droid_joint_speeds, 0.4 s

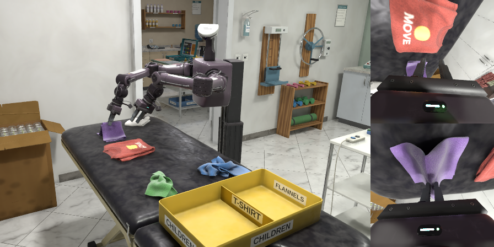R joints 89 18 -95 65 -64 -11 122, 675 -60 928, 39 11 -91, -24 97 1, 9. L joints 102 59 -97 119 -66 -18 87, 541 188 1016, 55 -12 -83, 75 52 42, 34. Torso joints 723. Base. Camera 724 1973 1576, -24 -92 -31, -97 25 2

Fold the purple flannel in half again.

[0.04, 0.01, 0.08, 0.05, -0.07, 0.03, 0.06, 0.96, -0.07, 0.03, 0.09, 0.00, -0.04, 0.00, 0.66, 0.69, 0.000, 0.000, 0.000, 0.000]
